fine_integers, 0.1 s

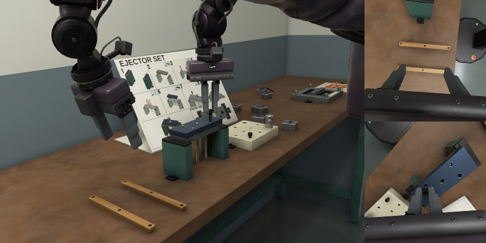R 492 -41 154, 0 0 -100, 62 79 0, 12. L 482 264 164, 0 -34 -94, -100 0 0, 75. Base. Camera -15 655 375, 63 -72 -29, -76 -65 -4
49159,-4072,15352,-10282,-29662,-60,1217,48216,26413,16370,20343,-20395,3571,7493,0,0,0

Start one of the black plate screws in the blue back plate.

49170,-4129,15189,-10280,-29658,-64,28,48209,26402,16374,20342,-20403,3562,7493,-4,-14,-2
